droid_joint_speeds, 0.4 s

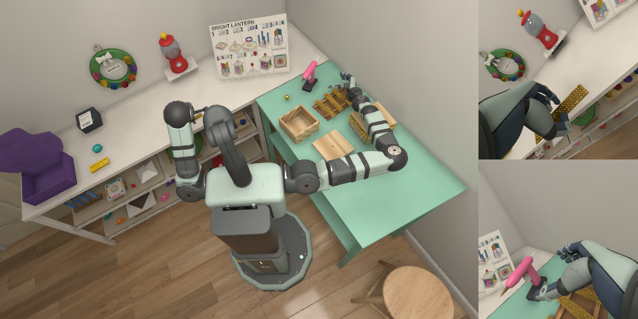R joints 151 86 20 101 6 3 -9, 585 -416 175, 64 69 -34, 74 -68 -1, 76, tips 13 -5 104, 18 83 105, 3 84 105, -10 84 102. L joints 158 -8 -11 123 6 -2 27, 490 292 141, 1 1 -100, -85 -53 -2, 11, tips 14 -22 91, 15 -55 92, 5 -37 57, -8 -32 50. Torso joints 657. Base. Camera -324 -160 1173, 47 18 -86, 0 -98 -20

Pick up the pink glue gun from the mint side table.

[0.00, 0.00, 0.00, 0.00, 0.00, 0.00, 0.00, 0.06, 0.000, 0.000, 0.000, 0.000, 0.000, 0.000, 0.000, 0.000, 0.000, 0.000, 0.000, 0.000, 0.00, 0.00, 0.00, 0.00, 0.00, 0.00, 0.00, 1.00, 0.000, 0.000, 0.000, 0.000, 0.000, 0.000, 0.000, 0.000, 0.000, 0.000, 0.000, 0.000, 0.000, -0.008, -0.016, 0.295]
